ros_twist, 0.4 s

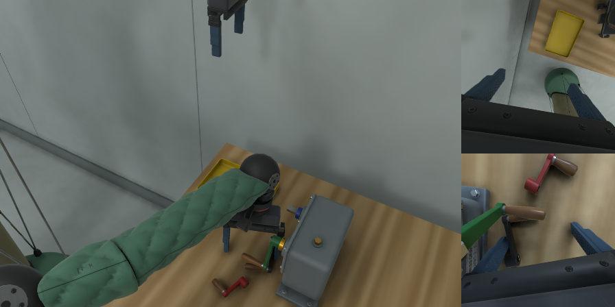R 767 237 17, 9 -31 -95, -96 -28 0, 110. L 573 513 386, 0 0 -100, 0 -100 0, 110. Camera 915 -226 821, -29 65 -71, 91 42 1

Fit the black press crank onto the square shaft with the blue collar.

right_twist: {linear: {x: 0.000, y: 0.000, z: -0.002}, angular: {x: -0.01, y: 0.00, z: 0.00}}
right_gripper: {position: 0.062}
left_twist: {linear: {x: 0.000, y: 0.000, z: 0.000}, angular: {x: 0.00, y: 0.00, z: 0.00}}
left_gripper: {position: 0.110}
